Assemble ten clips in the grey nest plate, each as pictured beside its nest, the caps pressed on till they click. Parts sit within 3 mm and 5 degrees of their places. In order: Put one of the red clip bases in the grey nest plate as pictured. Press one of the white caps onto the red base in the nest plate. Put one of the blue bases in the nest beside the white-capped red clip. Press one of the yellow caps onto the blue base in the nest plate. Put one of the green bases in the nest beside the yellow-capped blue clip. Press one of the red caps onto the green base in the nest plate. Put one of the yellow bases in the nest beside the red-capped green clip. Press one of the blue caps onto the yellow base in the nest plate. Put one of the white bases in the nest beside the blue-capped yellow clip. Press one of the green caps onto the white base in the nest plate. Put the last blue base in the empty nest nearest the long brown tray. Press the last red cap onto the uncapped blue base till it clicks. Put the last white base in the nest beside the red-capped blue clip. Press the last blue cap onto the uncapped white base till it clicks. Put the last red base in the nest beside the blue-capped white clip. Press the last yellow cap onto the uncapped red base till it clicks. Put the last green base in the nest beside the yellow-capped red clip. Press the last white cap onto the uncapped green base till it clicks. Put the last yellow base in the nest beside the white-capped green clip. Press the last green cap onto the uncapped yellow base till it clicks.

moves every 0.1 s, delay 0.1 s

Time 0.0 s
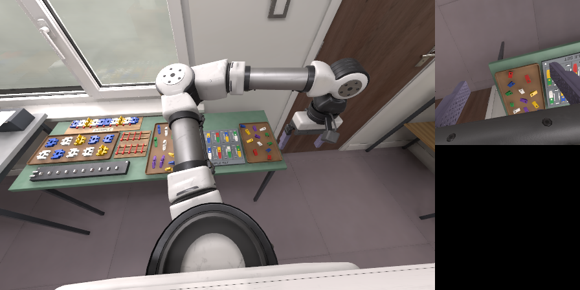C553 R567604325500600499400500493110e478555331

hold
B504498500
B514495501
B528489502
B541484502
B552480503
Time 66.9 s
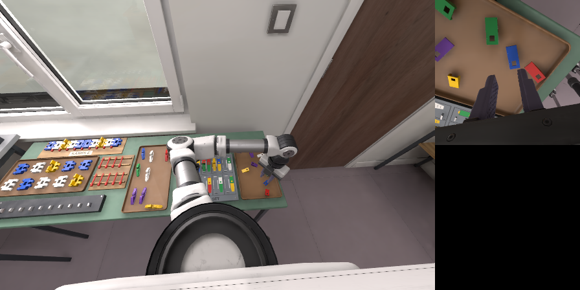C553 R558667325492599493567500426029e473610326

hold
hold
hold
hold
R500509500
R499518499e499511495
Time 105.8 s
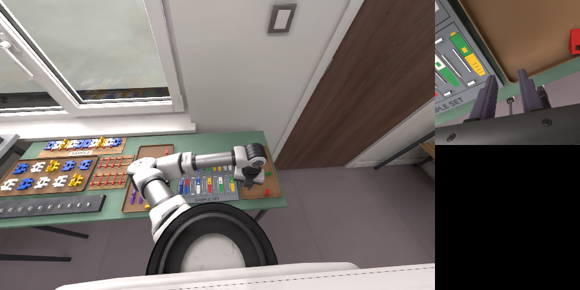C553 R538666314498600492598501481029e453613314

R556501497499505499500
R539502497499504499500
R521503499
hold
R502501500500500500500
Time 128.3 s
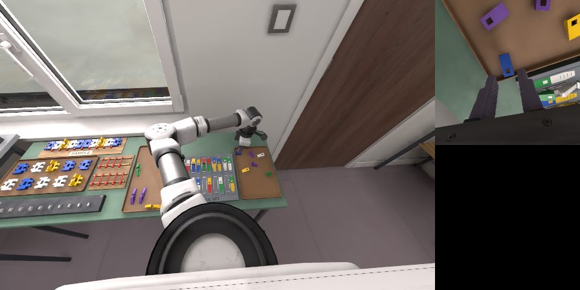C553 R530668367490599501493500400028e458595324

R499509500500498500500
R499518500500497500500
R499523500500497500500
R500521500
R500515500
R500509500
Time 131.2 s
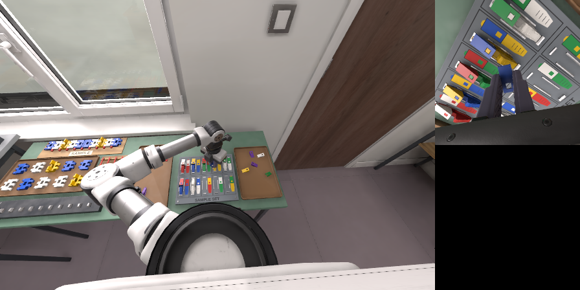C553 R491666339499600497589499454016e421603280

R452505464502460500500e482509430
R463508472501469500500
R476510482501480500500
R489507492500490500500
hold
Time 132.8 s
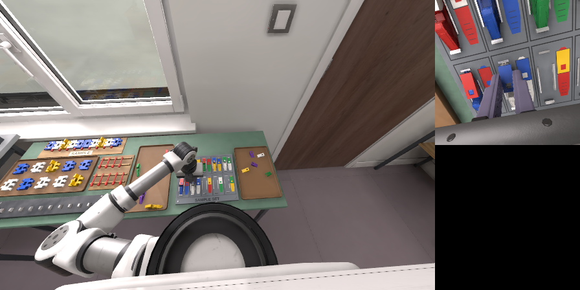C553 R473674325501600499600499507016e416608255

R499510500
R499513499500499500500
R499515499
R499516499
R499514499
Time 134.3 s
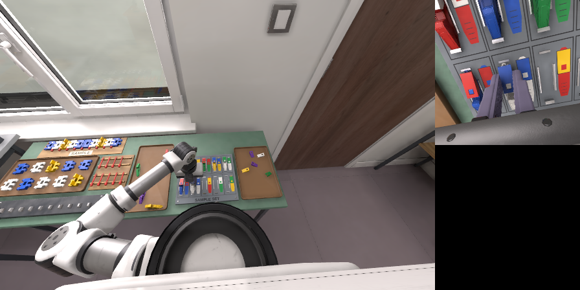C553 R473675325501600499600499508016e417609255

hold
hold
R500502500500500500510
R500502500500500500507
hold
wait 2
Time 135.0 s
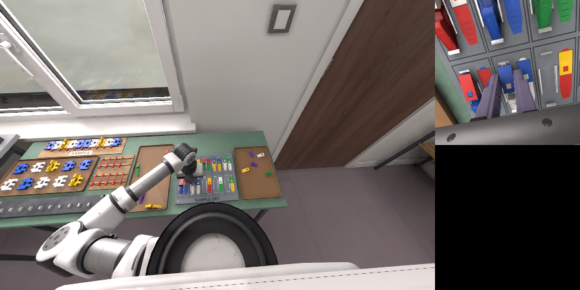C553 R473676325501600499600499508023e417609255

hold
R500495500
R500486500
R497478503
R492476509
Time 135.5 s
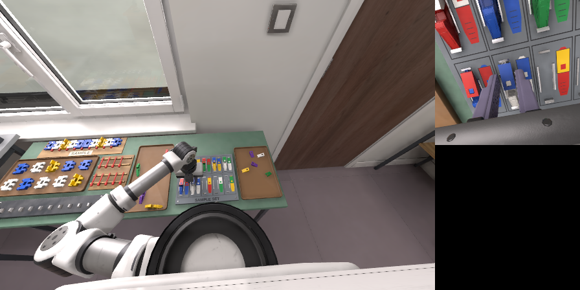C553 R472671326501600500600499508023e416607255

R482481519500499500500
R469491530500498500500e499492510
R460497539500498501500e500494514
R458500542500498501500e501495518
R458500542500498501500e502495520
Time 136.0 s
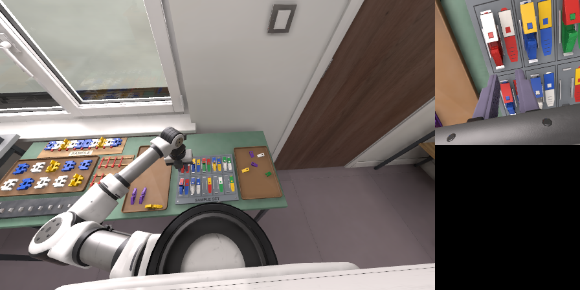C553 R457666341501600499599499510023e415603261

R458500542501498500500
R457499542501497500500
R458499542501497501500
R464500536
R474503526501499501500
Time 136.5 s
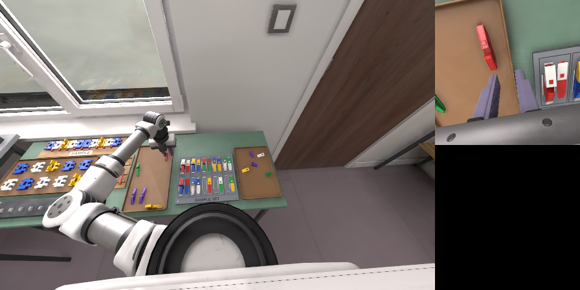C553 R436666361501600499599500514023e417599274

R486504514
R494503506
hold
hold
hold
hold
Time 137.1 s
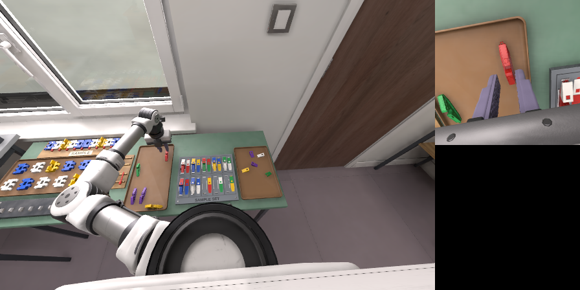C553 R432667365500600500599500515023e418599276

R500509500
R500518499
R500524499
R500521500
R500516500
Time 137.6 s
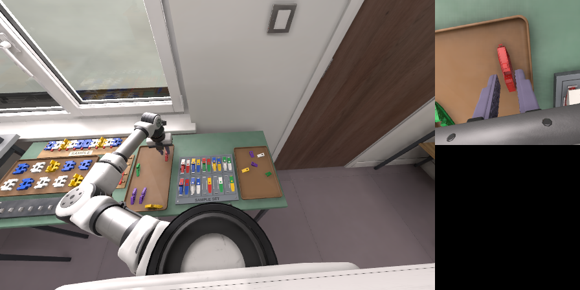C553 R432675364500600500599500515023e419603277

R500509500
hold
hold
hold
R500500500500500500477
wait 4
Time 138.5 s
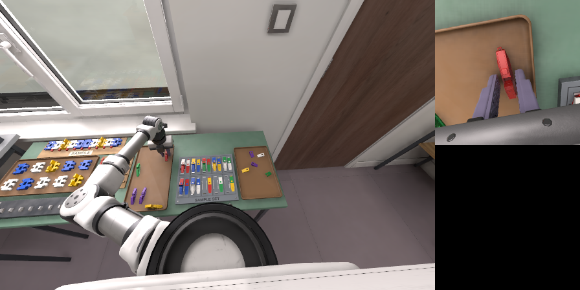C553 R432678364500600500599500515017e420604277

hold
hold
hold
R500495500
R500485500
R503477498
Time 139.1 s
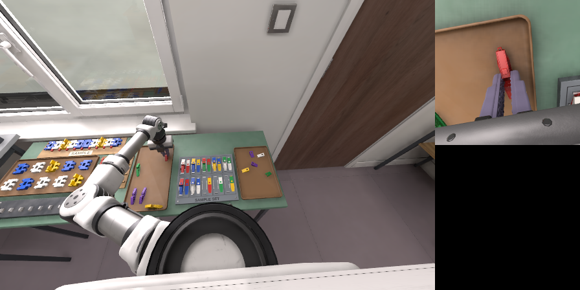C553 R432675364500600500599500515011e419603276

R510474493
R521479483e494496486
R534486472500501500500e494502480
R543495465500502500500
R547499462499502500500
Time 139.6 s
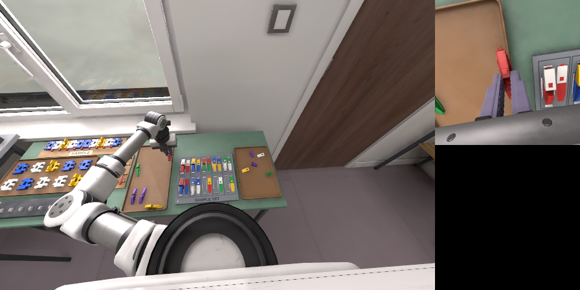C553 R445666355500600501599500514011e416601269

R547501461499502499500
R547501461499502499500
R547502461499502499500
R548502462499502500500e502510493
R547501462499502500500e503512495
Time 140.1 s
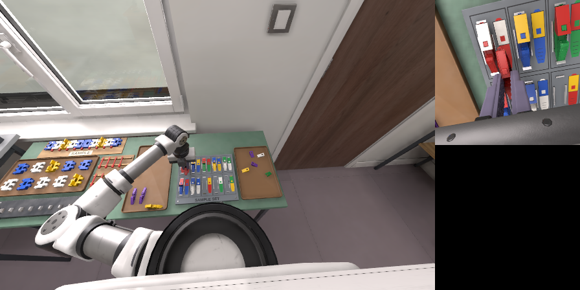C553 R469666335500600500599500510011e416604262

R547501462499502500500
R540504467499502499500
R529508477
R515508487500501500500
hold
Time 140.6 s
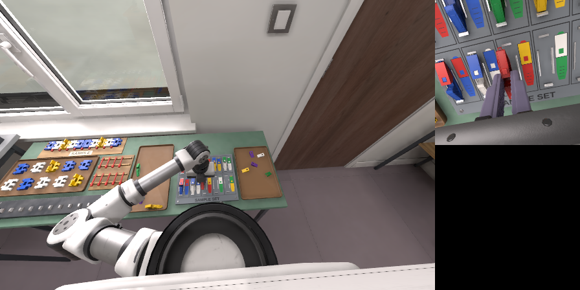C553 R486669321500600500600500507011e418609262

R502501499
hold
hold
R500506500500500499500
R500512500
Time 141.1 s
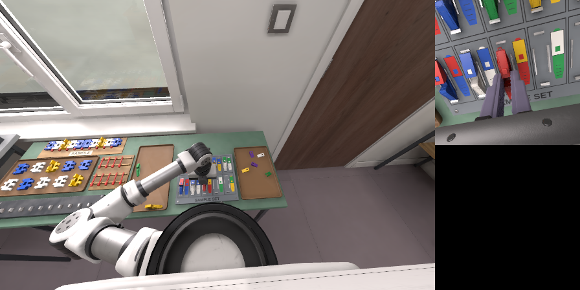C553 R486669321500600500600500507011e418610262

R500515500500500499500
R499514500
R499510500
R500507500
hold
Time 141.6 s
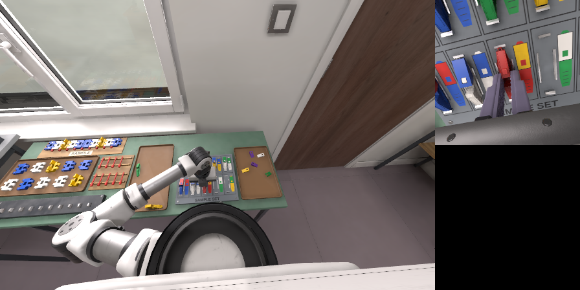C553 R486675321501600500600499507011e418611261

hold
R500503500499500500518
hold
hold
hold
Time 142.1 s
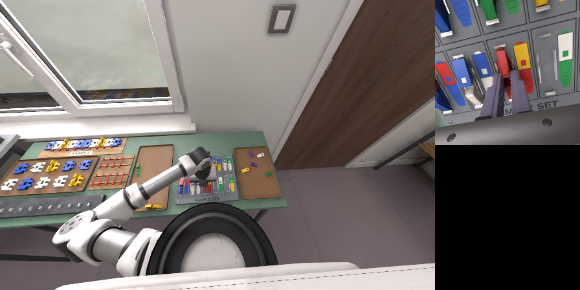C553 R486676321501600500600499507025e419612262

hold
hold
R500498500
R500490500
R502481501501501500500e498497501
R508477503501506500500
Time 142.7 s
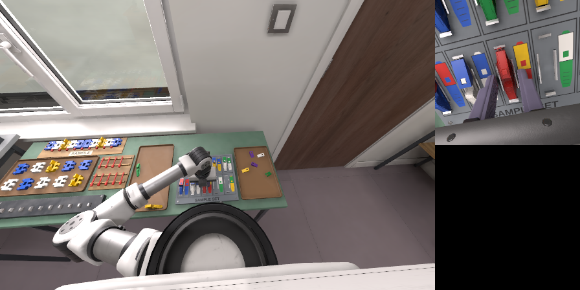C553 R486673321501600499600499507029e418611262

R517479507501512500500
R532486513501525500500
R546495519502536499500
R554500522503542499500e524496560
R556500523503543499500e529497559
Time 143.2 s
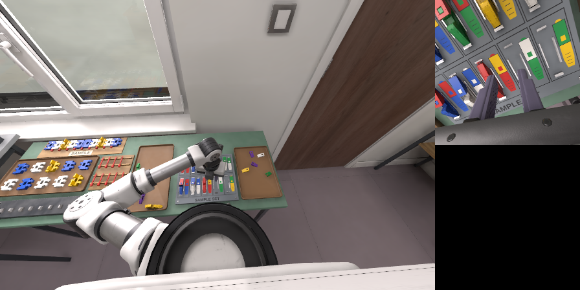C553 R501666327502600502595499468029e424607283

R556499523503543498500e533495556
R555500522502543498500e534493552
R555500522502543498500e535493547
R553500521502542497500
R541503516502532497500
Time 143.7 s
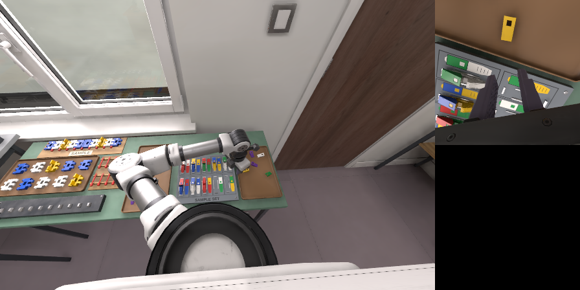C553 R529666338507600503547500412029e442604309

R525506511501521498500
R511506505501510499500
hold
hold
hold
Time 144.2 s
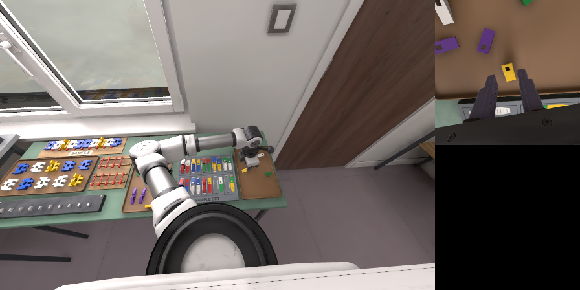C553 R538668342510599502522500402029e447603314

hold
R500508500
R500517500499499500500
R500522500
R500521500
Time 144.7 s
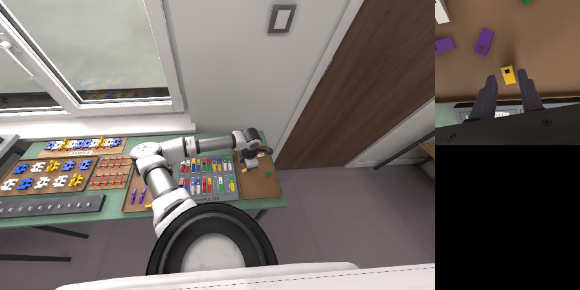C553 R538673342510600502523499403029e447606313

R500515500
R500509500
R500503500
hold
hold
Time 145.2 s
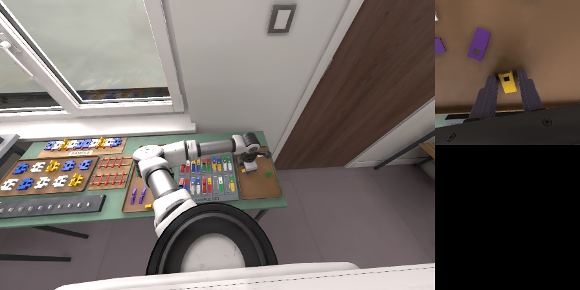C553 R538678342510599502523499403029e448608313

R500500500500500500471
hold
hold
hold
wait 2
R500495500
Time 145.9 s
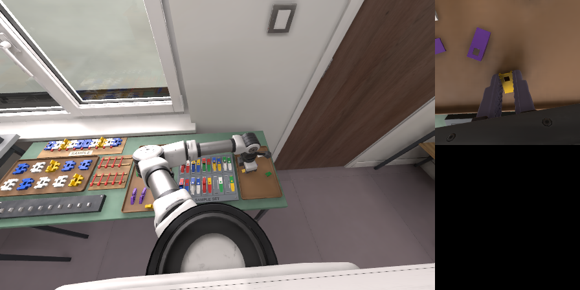C553 R538678342510599502523499403016e448608313

R500486500
R496477499500504500500e495490500
R489473497500510501500e489485498
R476477492500523502500e480479492
R460485488500538503500e470474483
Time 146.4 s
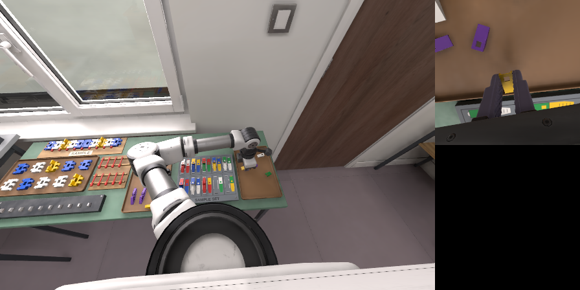C553 R533668340509600501508500400016e443601312

R448493484499549503500
R444498483500552503500
R444500483500553503500
R445500483501553503500e470470466
R444501483501553503500e470470461
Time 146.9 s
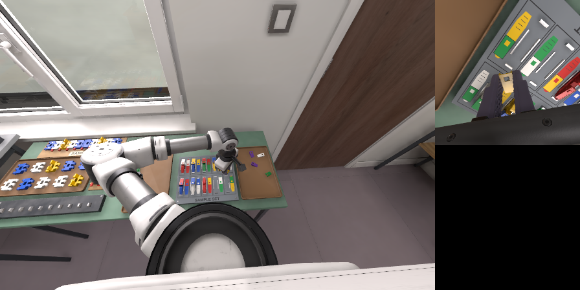C553 R507666332503600497428500431016e426586296

R444504482502553503500e473471458
R452507485502546502500
R466510489501533501500
R481509494501519501500
hold
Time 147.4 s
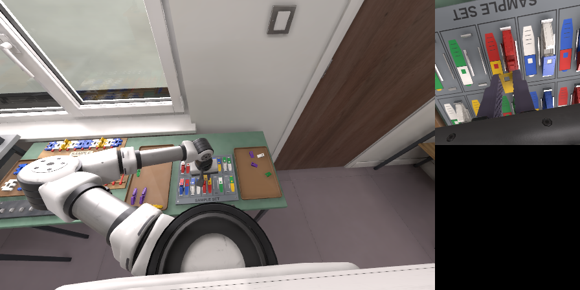C553 R487670325500600500400500491016e417576281

R499501500500502500500
hold
hold
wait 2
R500504499
R499509499499500499500
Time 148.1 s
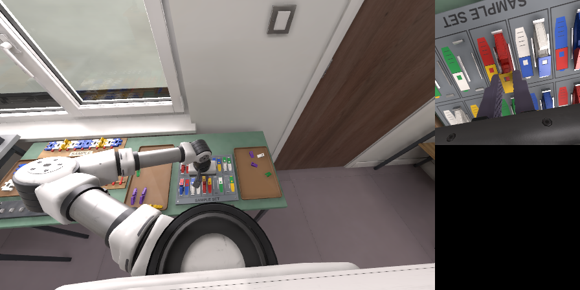C553 R486671325500600500400500493016e417576280

R499511499
R500509500
R501505500
hold
hold
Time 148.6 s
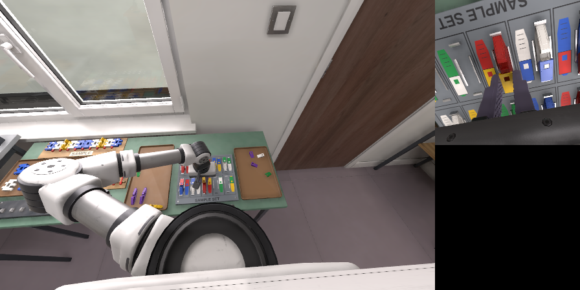C553 R486674325501600499400501493016e417578281

R501500500
R501496500
R501497500
R500500499
R500505500
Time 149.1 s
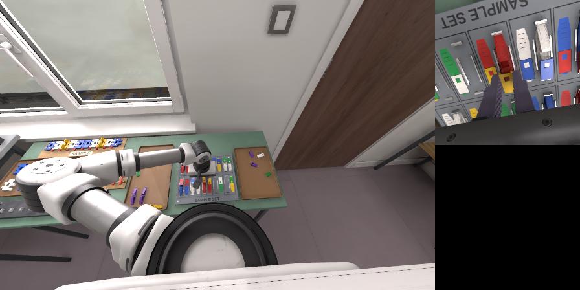C553 R486673325501600499400501493016e417577281

R500507500
hold
R500502500
hold
hold
hold
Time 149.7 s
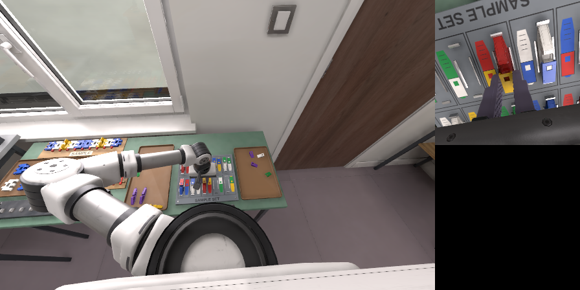C553 R486675325501600499400501493016e417578281

R500505500
R499510499e500509499
R499513499
R499515499
R499516499
R499514499498499500500
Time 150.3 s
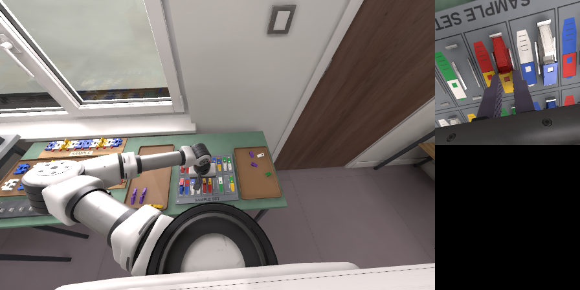C553 R486676326501600500400501493016e417580282

R500505499
R500496499
R500494499
hold
hold
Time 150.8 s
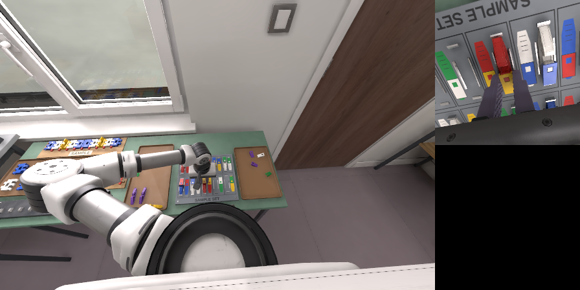C553 R486674325501600499400501492016e417578281

hold
R500504501
R500507501
R500506500
hold
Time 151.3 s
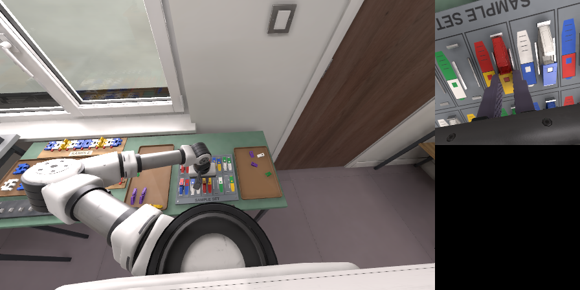C553 R486676325501600498400501492016e417579281

R500502500
hold
hold
R500502500500500500510
R500502500500500500507
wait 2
R500495500
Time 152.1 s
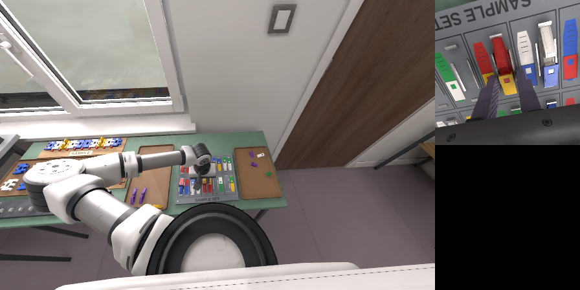C553 R486676325501600498400501492023e417579281

R500486500
R496477501500496500500e496488492
R490473502500490500500
R479478505500477500500
R465489508500461500500
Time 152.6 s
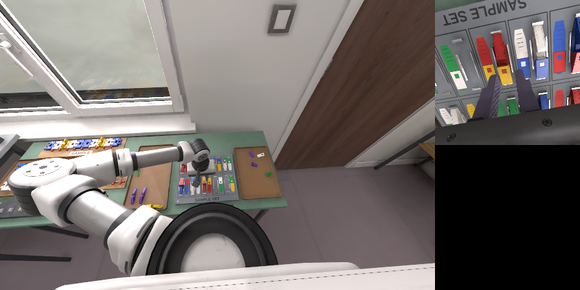C553 R484667325501600499401501483023e415573276

R454498510501450500500
R451500510501446500500e490507464
R451500510501446500500e493509469
R451500510500446500500e495508474
R451500510500446500500e497507479
